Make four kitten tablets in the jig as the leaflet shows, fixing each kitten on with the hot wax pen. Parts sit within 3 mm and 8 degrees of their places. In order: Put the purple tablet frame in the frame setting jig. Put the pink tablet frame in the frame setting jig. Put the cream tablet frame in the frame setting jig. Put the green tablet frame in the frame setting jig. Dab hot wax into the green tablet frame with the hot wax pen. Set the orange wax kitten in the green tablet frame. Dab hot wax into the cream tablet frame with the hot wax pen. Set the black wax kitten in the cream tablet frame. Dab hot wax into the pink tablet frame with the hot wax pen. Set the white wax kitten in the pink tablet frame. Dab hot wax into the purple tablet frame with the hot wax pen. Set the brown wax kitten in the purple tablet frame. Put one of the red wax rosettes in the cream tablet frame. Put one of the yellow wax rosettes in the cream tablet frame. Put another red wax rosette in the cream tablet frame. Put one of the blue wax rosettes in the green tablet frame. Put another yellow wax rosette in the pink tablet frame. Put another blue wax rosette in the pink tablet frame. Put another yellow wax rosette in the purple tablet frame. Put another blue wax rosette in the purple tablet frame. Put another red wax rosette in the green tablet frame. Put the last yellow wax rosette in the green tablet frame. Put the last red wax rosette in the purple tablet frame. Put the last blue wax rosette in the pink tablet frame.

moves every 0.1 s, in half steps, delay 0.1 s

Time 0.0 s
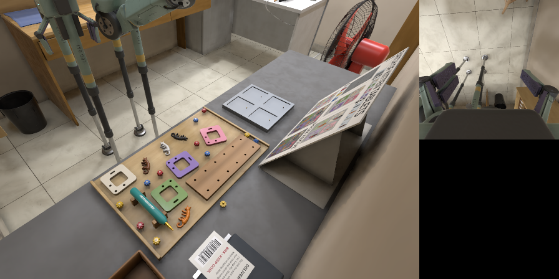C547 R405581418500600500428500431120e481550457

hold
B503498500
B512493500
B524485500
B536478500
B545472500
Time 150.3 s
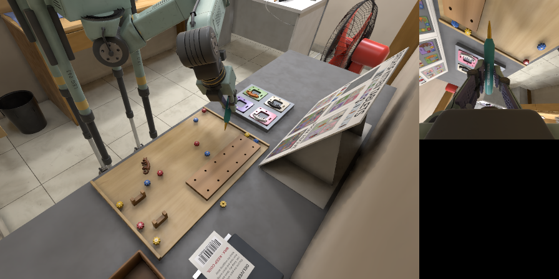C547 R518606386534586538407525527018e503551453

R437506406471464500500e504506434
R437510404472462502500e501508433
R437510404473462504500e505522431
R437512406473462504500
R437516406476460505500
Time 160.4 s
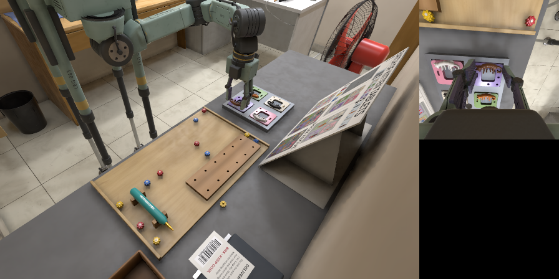C547 R530620412499600500423500564055e496576494

hold
hold
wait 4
R500502500
R500504500
R500508500
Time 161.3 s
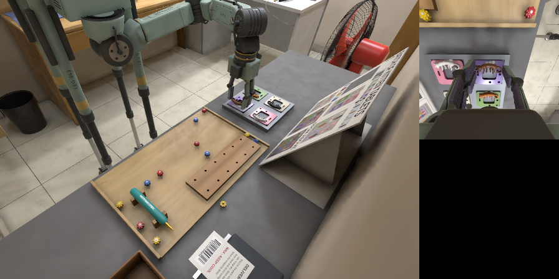C547 R531620413500600500426500567055e495575495

R500510500500498500500
R500512500
R500512500
R500510500
R500508500
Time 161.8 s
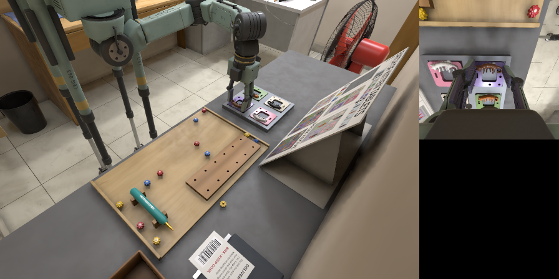C547 R531623413500600500425500566055e495576495

R500506500
R500504500
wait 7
R500502500
R500500500
R500498500
R500496500
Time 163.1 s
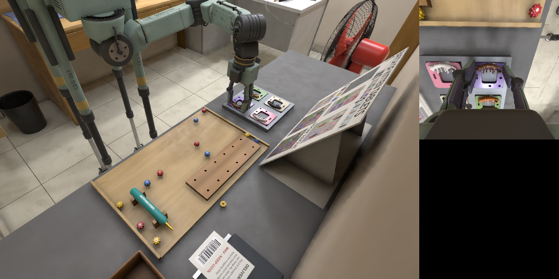C547 R531624413500600500425500566055e495577495

hold
R500498500
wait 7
R500502500
hold
R500504500
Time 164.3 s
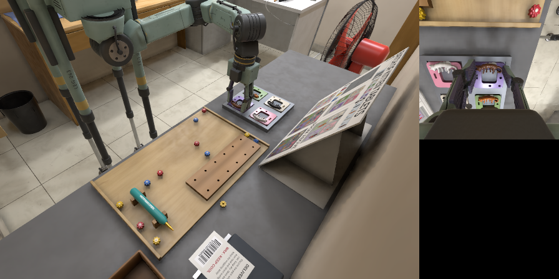C547 R531623413500600500425500566055e495577495

R500502500500500500510
R500500500500500500509
R500500500
hold
hold
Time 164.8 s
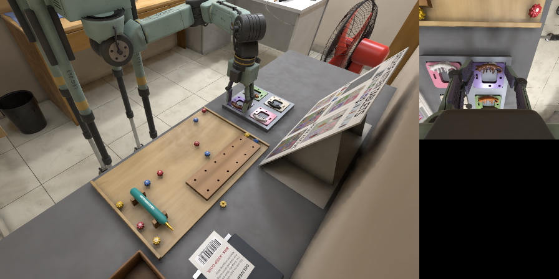C547 R531624413500600500425500566064e495577495

R500498500
R500494500
R500488500
R499482498
R495480494
R488480484500498500460
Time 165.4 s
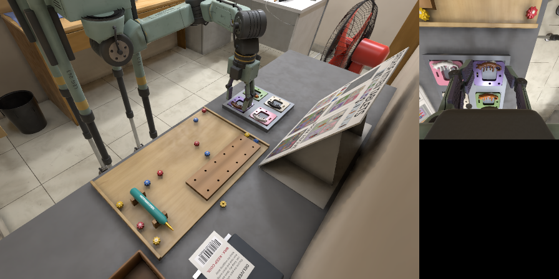C547 R530621413500600500425500566064e495576495

R474482464500496500500e509478478
R458482445500492500500e515472466
R446482428500492500500e522470452
R439486418500490500500
R437492415500490500500
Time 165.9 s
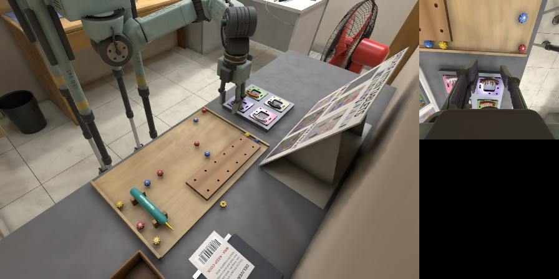C547 R520616399500600500422500562041e498570488

R437498415500490500500e525480433
R437504415500490500500e523478427
R438510416498490501500e520484426
R443514421498492501500e518490427
R450514433498492501500e515494433
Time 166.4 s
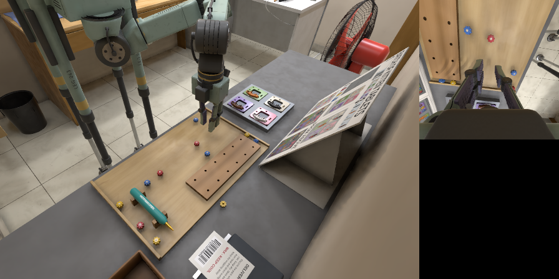C547 R504617377500600500416500554024e505565469

R463512449498494501500e510496451
R477508471
R490504489
R498502496
hold
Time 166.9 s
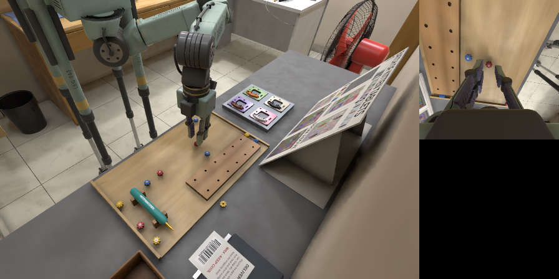C547 R496619368500600500414500551024e507563457

hold
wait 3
R500500500500500500497
R500502500500500500497
R498506501
R498510501
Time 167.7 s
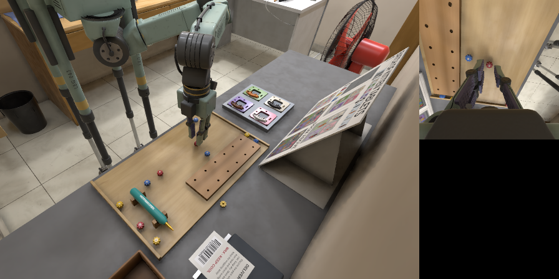C547 R497619367500600500414500552021e508564457

R500516500500502500500
R500518500
R500516500
R500514500
R500510500
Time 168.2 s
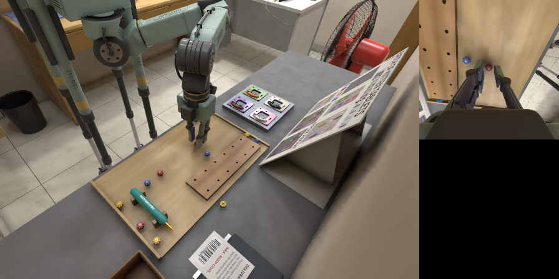C547 R496623367500600500415500552021e508566457

R500506500
hold
hold
R500500500500500500490
hold
hold
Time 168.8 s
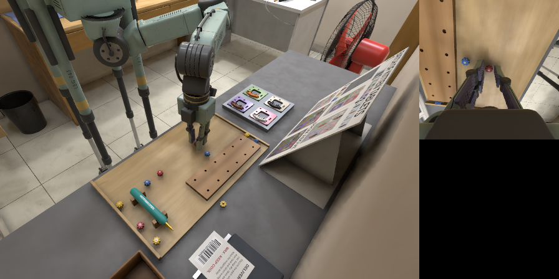C547 R496624367500600500415500552020e508567457

hold
hold
hold
R500500500500500500496
R500500500500500500505
hold
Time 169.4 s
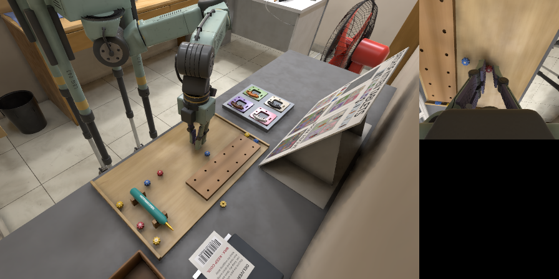C547 R496624367500600500415500552014e508567457

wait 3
R500498500
R500496500
R500492500
R501488502
R509484509500498500500
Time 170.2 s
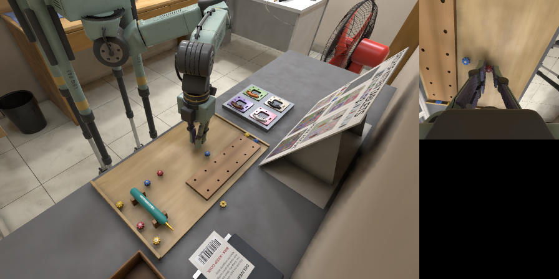C547 R496623367500600500415500552014e508566457

R522482518502494499500e493488519
R543480535502488499500e489486536
R560478551500484500500e486492553
R575476564499480498500e482496564
R583478571501478497500e481500562
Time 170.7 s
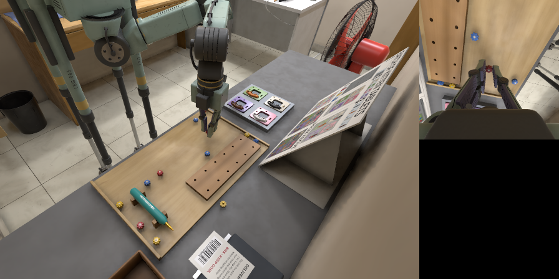C547 R507618376500600500410500544014e506564465

R585480572501478497500e479500559
R585484572499478498500e480500551
R585490572501478497500e481500544
R586494574501478497500e482500537
R589500575501478497500e483504535
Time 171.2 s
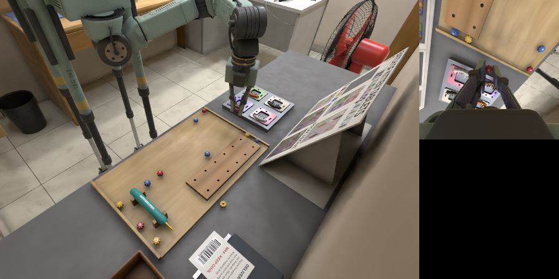C547 R530614396502600500403502525014e501564480

R586504574501476497500e486508531
R586508574501476497500e491512524
R584510571501478497500e493512519
R578512567499480498500e495510513
R570514560501482497500e497510508
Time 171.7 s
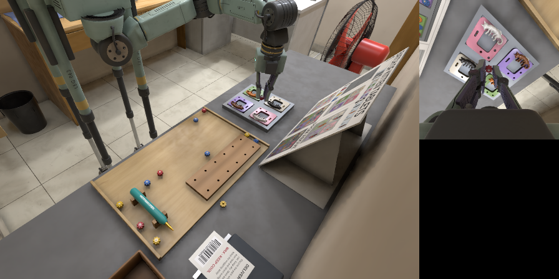C547 R553615415503600500400503504014e498567487

R551512542501486497500e500510504
R532510525501492497500e499504503
R514506511e499502503
hold
hold
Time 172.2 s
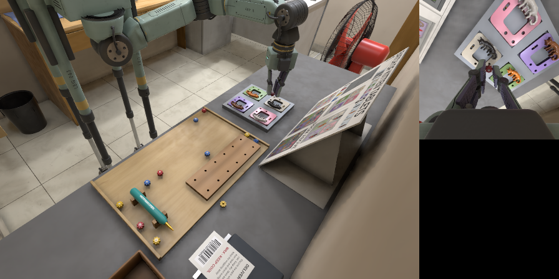C547 R562617424504600501400504495014e498569488

hold
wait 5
R500502500
R500506500
R500510500
R500514500
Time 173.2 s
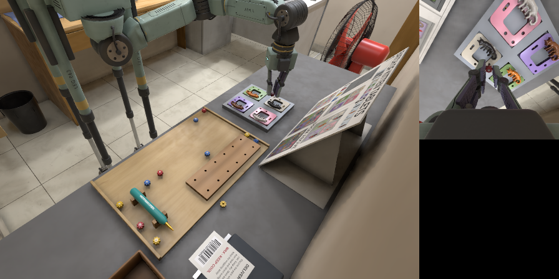C547 R562618423504600501400504495014e498569488

R500514500
R500514500
R500512500
R500512500
R500508500
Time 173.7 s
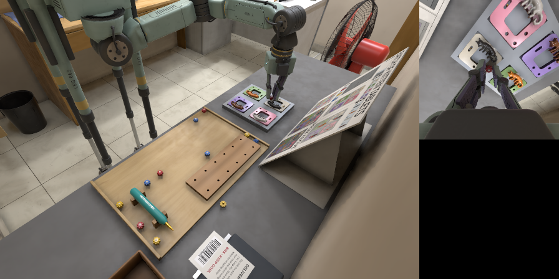C547 R562621423504600501400504495014e498571489

R500506500
hold
hold
hold
R500500500500500500510
R500500500500500500506
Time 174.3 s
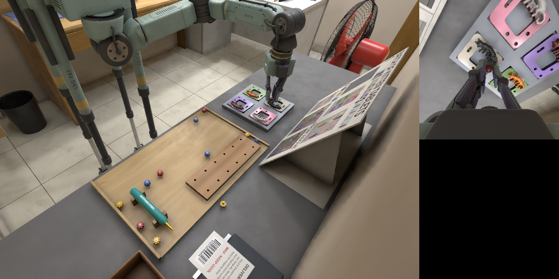C547 R562623423504600501400504495014e498572489

hold
hold
R500498500
R500494500
R500490500
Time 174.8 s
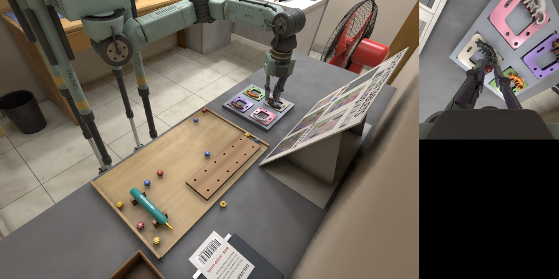C547 R562623423504600501400504495020e498572489

R500486500
R498482496
R496480486498504501500
R486482467499510503504e506490484
R475484443498518505500e511488472
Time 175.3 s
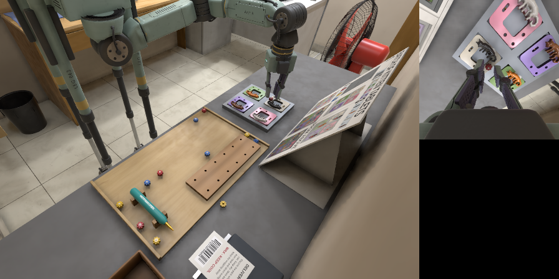C547 R562619422504600500400504496020e498570488

R466484423497526508500e519492460
R461484408497532508500e522494449
R458484403497534508500e525498441
R455484400495534509500e524500440
R455484400493532508500e524502438
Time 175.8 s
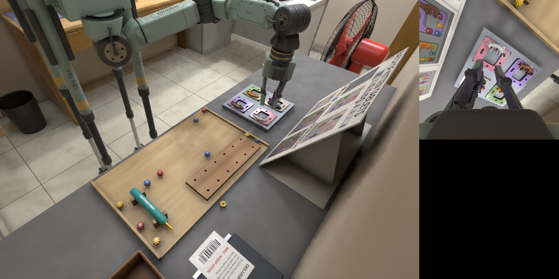C547 R553614402497600498402498520024e503568477

R457484401493532508500e520502435
R458484403493532508500e518502431
R456484403493534508500e517504428
R455484402492534506500e513504425
R457484401492534506500e511506420
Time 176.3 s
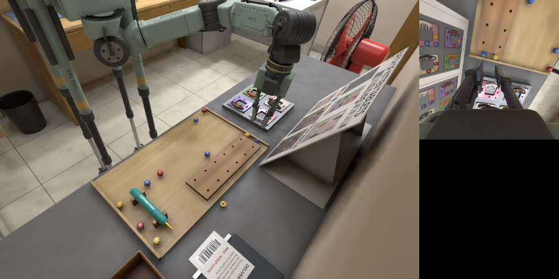C547 R541610376489599494413493549024e509569458

R456484399492532506500e505502418
R455484400490532507500e503504417
R455484400489532505500e498504417
R455484402489532505500e493502415
R457490405489532505500e487504417
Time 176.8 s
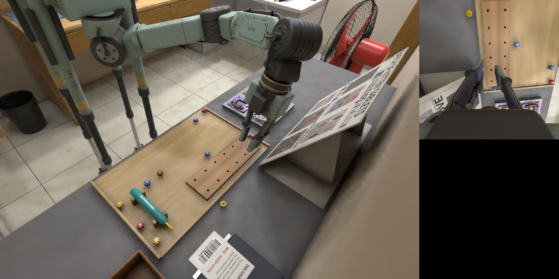C547 R529606349480598491433493574024e510570436

R461500408487530506500e486510420
R464518415489528505500
R472540436490520502500
R480558454492514502500
R488564470496508500500
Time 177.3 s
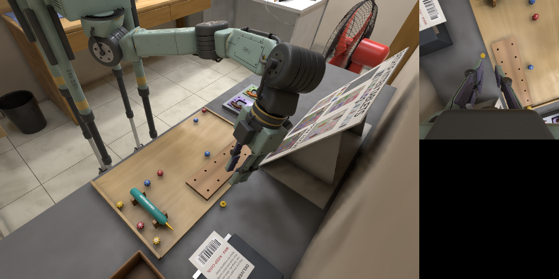C547 R519608326473596489454498589024e507573416

R491556482497506499500e502526495
R495540489e502514499
R497524495498502501500
hold
hold
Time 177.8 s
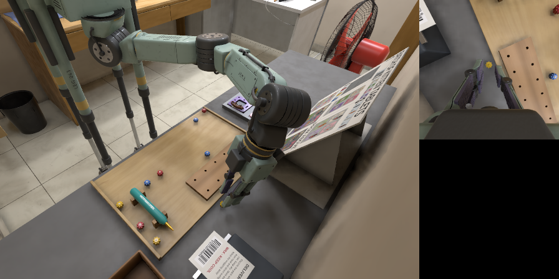C547 R517621321472595488459500591024e507580413

hold
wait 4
R500502500500500500490
R500504500
R500508500
R500510500
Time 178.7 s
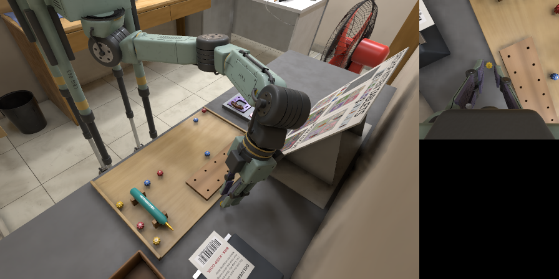C547 R517621321472595488459500591018e507580413

R498514501
R498518501
R500518500
R500516500
R500510500
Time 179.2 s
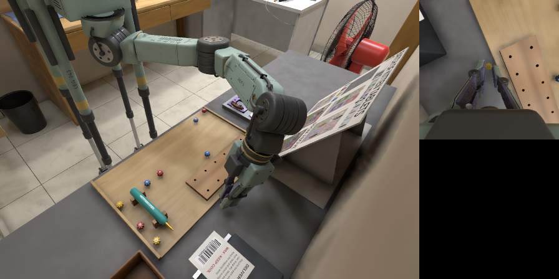C547 R516625321472595488459500591014e508583414

hold
hold
R500500500500500500486
hold
hold
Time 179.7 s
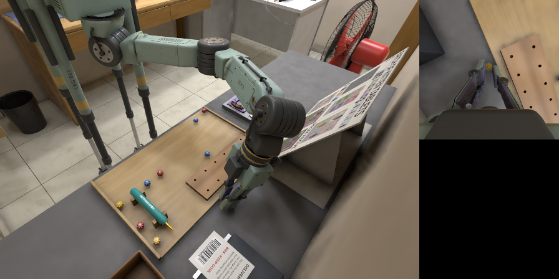C547 R517627321472595488459500591012e508583414

hold
hold
hold
hold
hold
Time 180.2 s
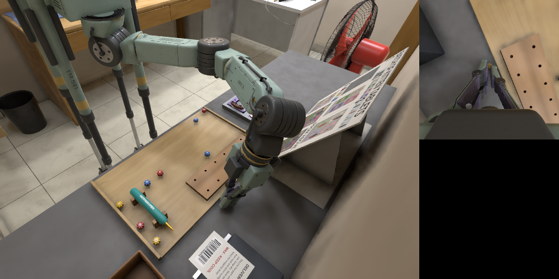C547 R517627321472595488459500591004e508583414

R500498500
R500494500
R500488500
R500484500
R498482501503498496500
R494482501507498492500
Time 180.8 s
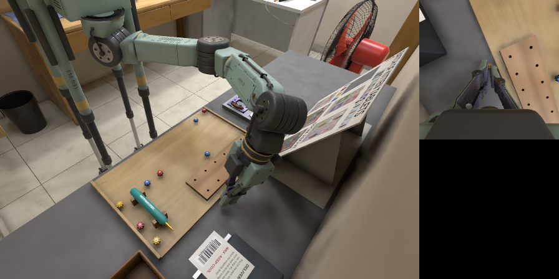C547 R517624321472595488459500591004e507582414

R488484503515496486500
R483486506522492481500e485460478
R478486506526490475500e481454474
R478488506528490471500e476458467
R478492506527492469500e475466461
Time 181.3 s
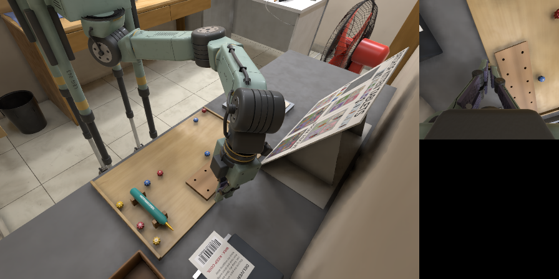C547 R513620322489599503453492588004e505574410

R477494507527492469500e472468460
R477496507527490469500e469472459
R477498507527490469500e467476458
R478500506525490468500
R477500507525490468500
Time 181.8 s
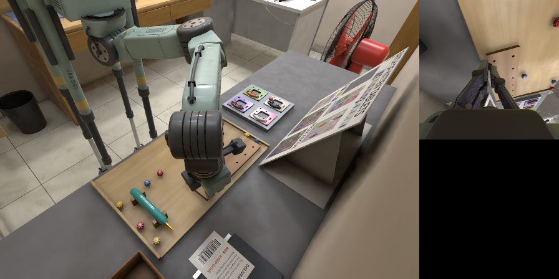C547 R507619324516595528442486580004e497566399

R477500507524492466500e463486455
R477500507524492466500e454474455
R477500507524492466500e452478454
R477502507522492467500e447478454
R477504507521494466500e439474451
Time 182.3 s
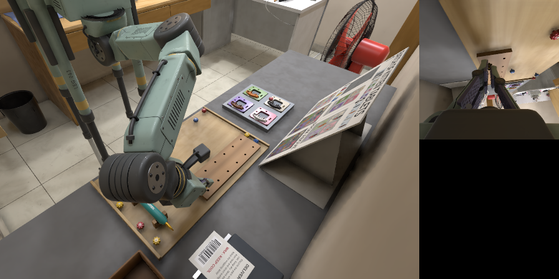C547 R500619326539578549432489573004e487561387

R476502505521494466500e430474451
R476502505519494466500e428480450
R479502503519494469500e428486457
R484502503513496476500e444494467
R490502502508498485500e463498478
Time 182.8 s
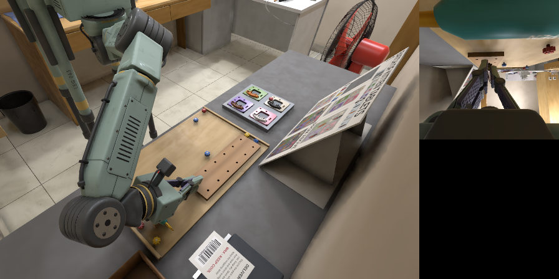C547 R495620328556553563426498567004e469556374

R496502502504500494500e484500490
R498502501501500497500
hold
R500500500
hold
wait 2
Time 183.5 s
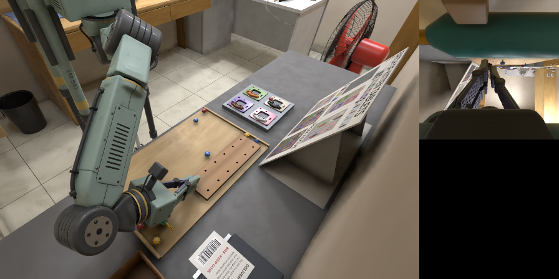C547 R494620328559548565426500567004e464556371

R499502498
R499506498
R500510500
R500512500
R500510500
hold
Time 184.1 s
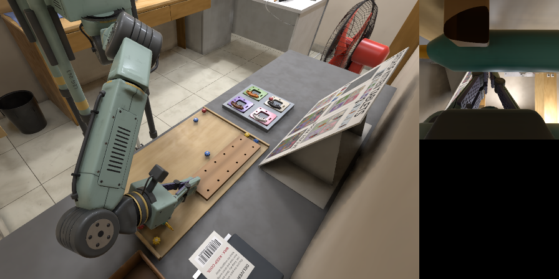C547 R494622328559548565426500567004e464557371

R500502500
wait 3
R500500500500500500510
R500500500500500500508
hold
hold
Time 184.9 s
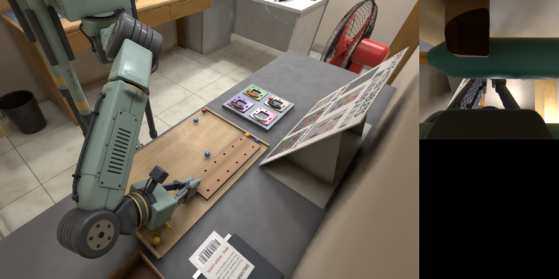C547 R494623328559548565426500567010e464557371

R497498499
R496496497
R495492494
R495486494e489494496
R496482495e488488499
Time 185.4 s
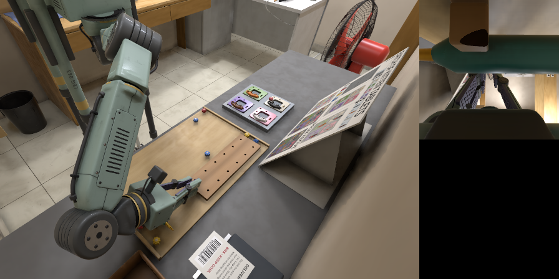C547 R493622327559548565426500567014e464557371

R499480498498500501500e495486503
R501484502495500504510e508484512
R504486503488500512500e525480526
R505488506480500518500e545478538
R506492508474500524500e561480553
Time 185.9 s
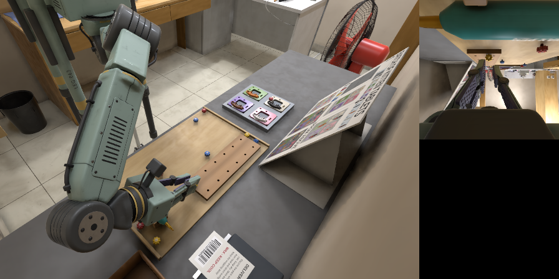C547 R493617327557554563426500567017e465553373

R508496507471500527500e569486560
R508496507471500527500e561484564
R509498509469498528500e559484569
R506498508469498528500e562500570
R508500507470500530500e570518573
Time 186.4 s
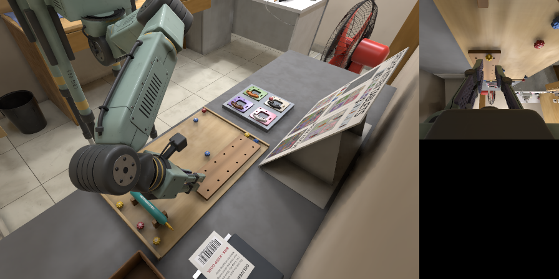C547 R494616329541579545426500567024e481548389

R509504509470500530500e568524578
R508504507469500528500e562532575
R508504507469498528500e558536574
R508504507469498528500e549530574
R506504508470500530500e541524576
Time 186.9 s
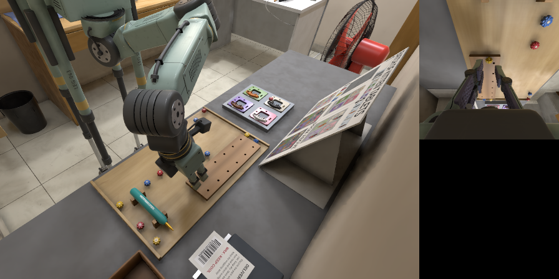C547 R496616331518596519426501567024e498555409

R506504508470500530500
R508504507471500527500
R507504506475500523500
R504502503484500517500
R501502502489500510500
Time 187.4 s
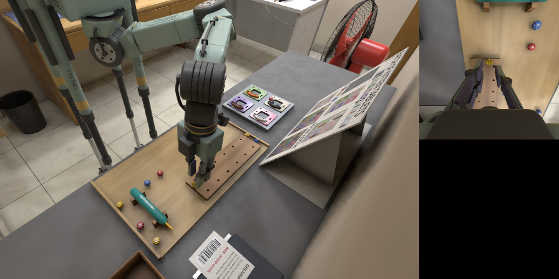C547 R498617333494600493426500567024e507563427

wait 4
R500500500
hold
hold
R500502500500500500497
R500504500
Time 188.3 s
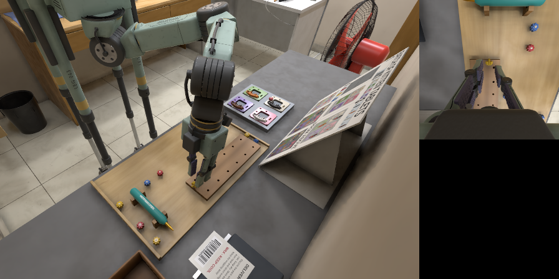C547 R498617333490599488426500567024e508566430

R500506500
R498510501
R497514499
R500516500e501502502
R500518500
